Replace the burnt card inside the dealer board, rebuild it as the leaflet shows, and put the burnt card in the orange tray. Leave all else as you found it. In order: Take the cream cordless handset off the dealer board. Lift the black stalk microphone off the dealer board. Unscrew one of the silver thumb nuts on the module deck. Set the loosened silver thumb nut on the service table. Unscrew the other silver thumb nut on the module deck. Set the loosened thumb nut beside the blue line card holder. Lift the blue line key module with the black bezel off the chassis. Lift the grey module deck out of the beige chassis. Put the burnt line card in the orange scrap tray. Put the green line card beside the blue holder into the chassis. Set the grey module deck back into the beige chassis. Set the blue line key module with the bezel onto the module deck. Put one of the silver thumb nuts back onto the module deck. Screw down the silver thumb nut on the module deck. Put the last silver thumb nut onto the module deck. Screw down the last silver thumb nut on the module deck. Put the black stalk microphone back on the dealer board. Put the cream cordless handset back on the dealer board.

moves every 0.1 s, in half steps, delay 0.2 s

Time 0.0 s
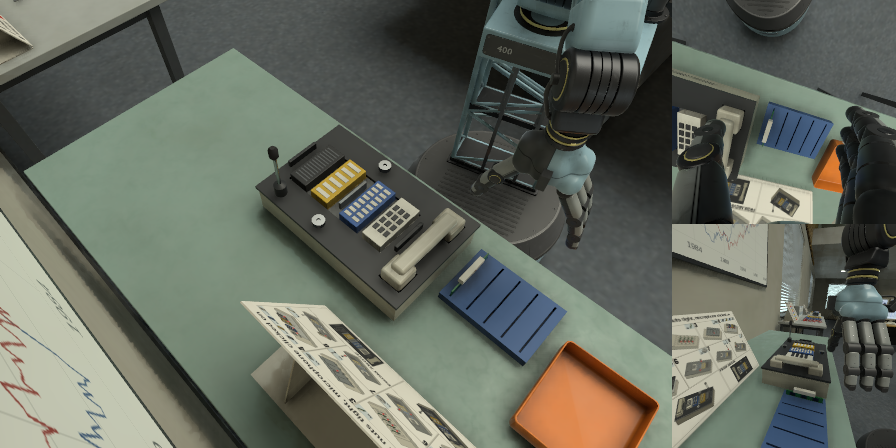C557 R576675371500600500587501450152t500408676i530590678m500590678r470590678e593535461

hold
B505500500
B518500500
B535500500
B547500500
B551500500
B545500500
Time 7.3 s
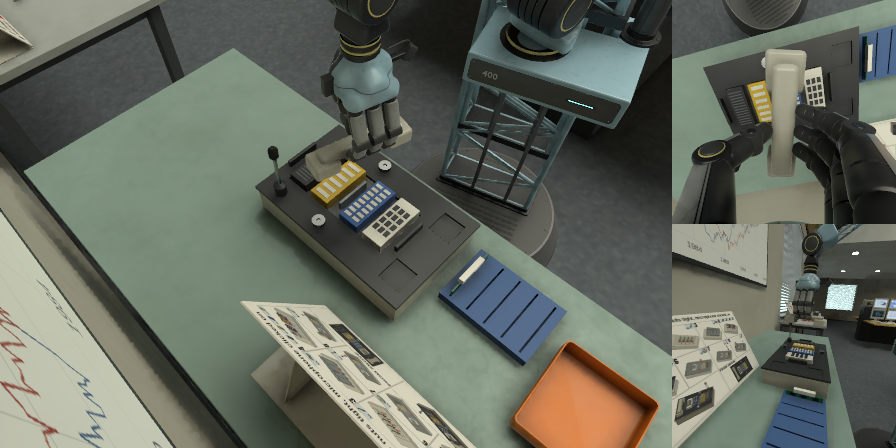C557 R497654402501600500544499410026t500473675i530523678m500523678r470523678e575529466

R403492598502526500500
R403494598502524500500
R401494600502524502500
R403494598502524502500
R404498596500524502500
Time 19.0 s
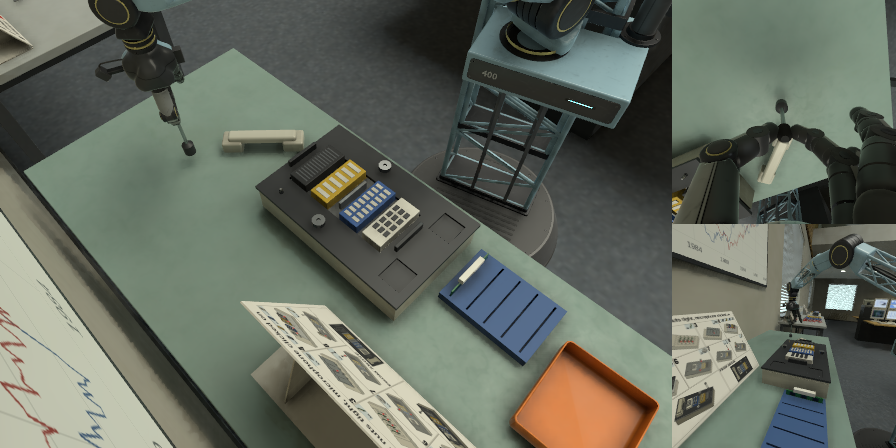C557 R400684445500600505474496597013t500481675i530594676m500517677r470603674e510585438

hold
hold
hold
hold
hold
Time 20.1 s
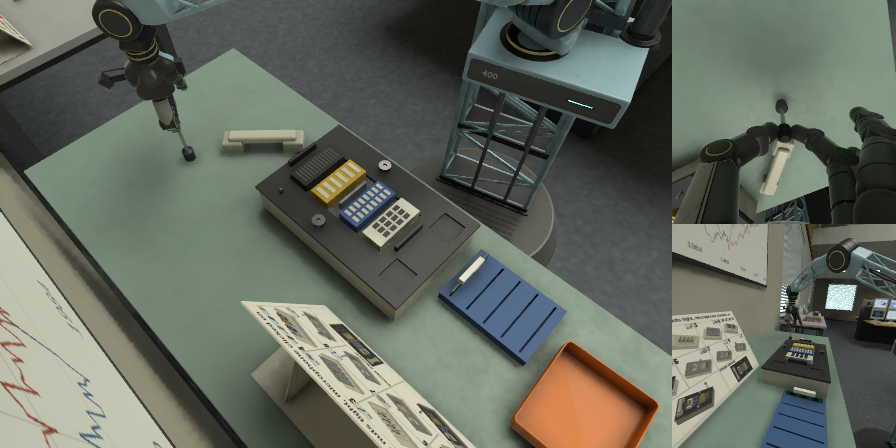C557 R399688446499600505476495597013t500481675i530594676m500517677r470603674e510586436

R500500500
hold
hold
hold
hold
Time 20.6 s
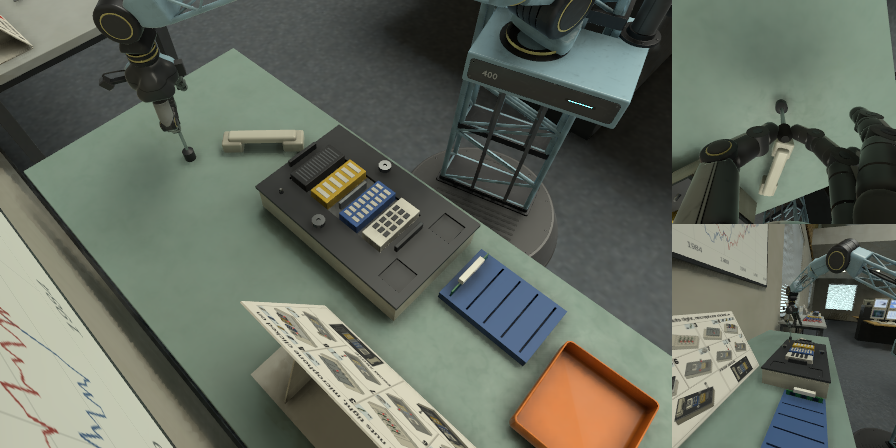C557 R399689446499600506476494597013t500481675i530594676m500518677r470603674e510587435

hold
Rt500514494m500477490r500503498
Rt500501500m500497500r500501500
Rt500499500m500500501
Rm500501500
Rt500500499
Rt500499500m500500499r500498501
R502500500t500495500i500506497m500504499r500503498
Rt500489501i500516491m500509500r500513491
Rt500486500i500517491m500513500r500518488
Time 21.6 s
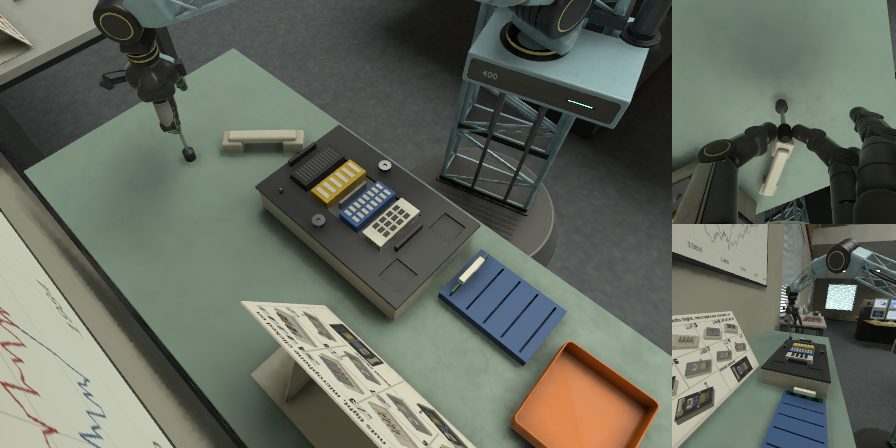C557 R399689446499600507476494597018t500479675i530594676m500520677r470602674e510587435

Rt500490501i500516490m500508501r500516488
Rt500495500i500514490r500510492
Ri500513490r500505495
R500494500r500505496
R500484500r500504496
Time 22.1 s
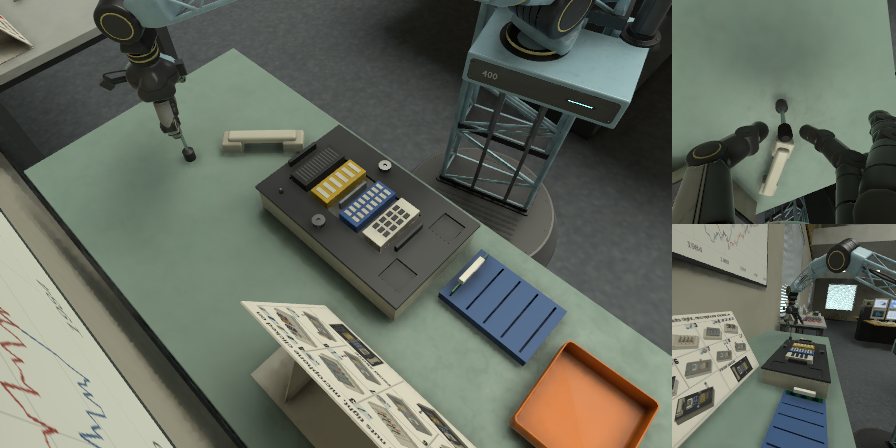C557 R399689446499600506476494597042t500466676i530617663m500532678r470620661e510587435

R502468498
R505452497500504500500i500501499r500505496
R519448485500512500500r500503497
R542456468498524500500r500504496
R569476446498538502500r500501499
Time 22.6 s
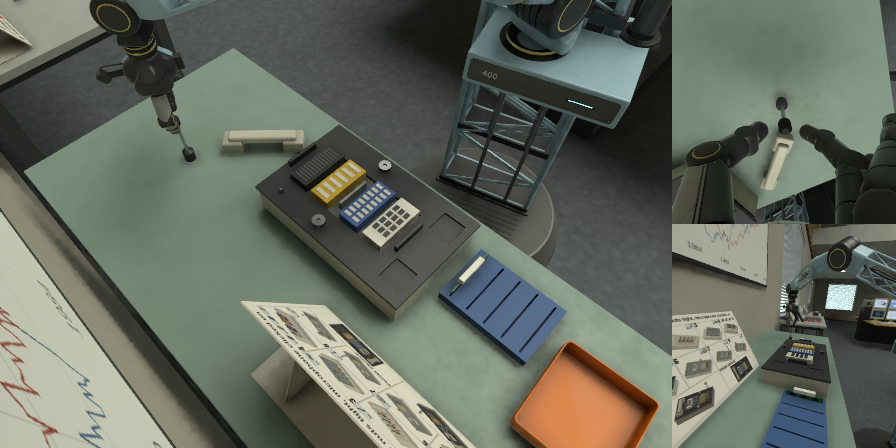C557 R400682445499600506478493597042t500466676i530624657m500532678r470623659e513583435

R590492431500550502500r500501499
R604506421500558500500
R609514416500560500500
R611518417498562500500e590474429
R613520415498562500500
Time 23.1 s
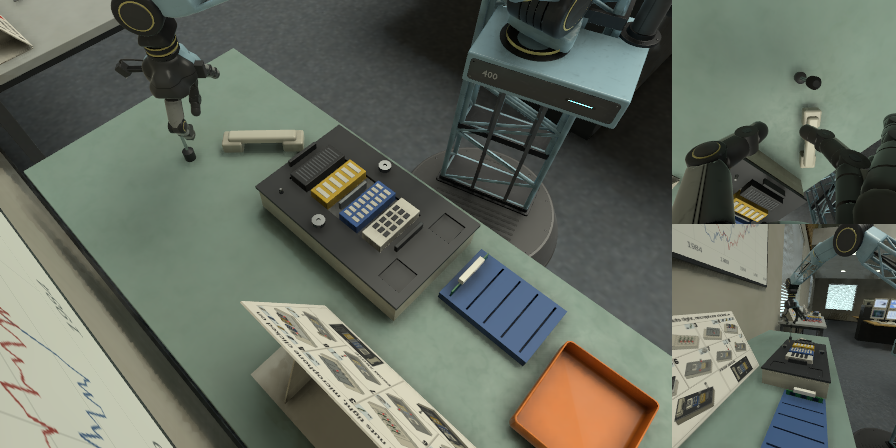C557 R420678430500600505517495598042t500466676i530624657m500532678r470625657e532572422

R613518415498564502500
R613518417500564500500
R613518417500562500500
R611520415500562500500
R609520416498562500500
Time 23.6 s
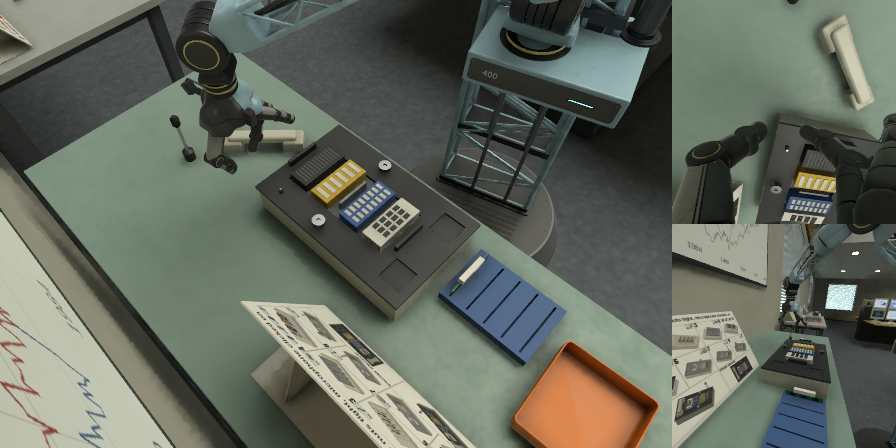C557 R446683411500600502563498578042t500466676i530624657m500532678r470625657e551567409

R608518418498560500500
R597518426498554500500e592510458
R583516438500546500500
R562512453500534500500
R539506470500522500500e542512478
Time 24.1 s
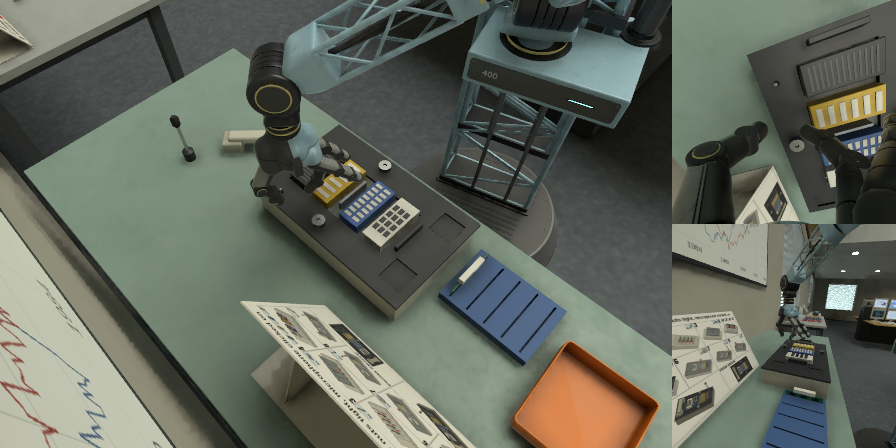C557 R475688388500600500595500531042t500466676i530624657m500532678r470625657e579568395

R523504483500512500500e527514482
Re512510488
hold
hold
hold
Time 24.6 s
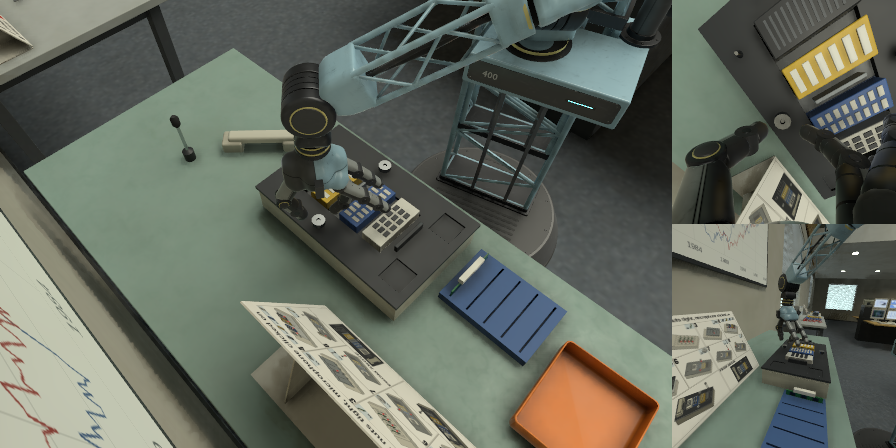C557 R482689382499600501599501517042t500466676i530624657m500532678r470625657e586570391

hold
hold
R500506500498500500500t500501500m500499500
R500514500t500500501
R498526500t500508498i500498502m500488497r500497502
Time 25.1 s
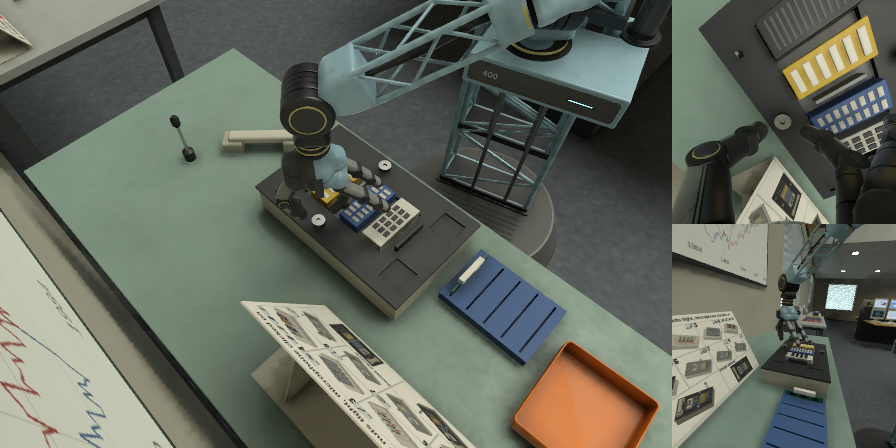C557 R482690383500600500598500517042t500466676i530624657m500531678r470625657e586570392

R498534500t500501500i500501500m500499500r500500501
R500530500t500502500m500498500
R500520502t500511497i500496503m500485495r500497503
R500510500t500500501i500499500m500501501r500501499
R500504500i500502498r500501499
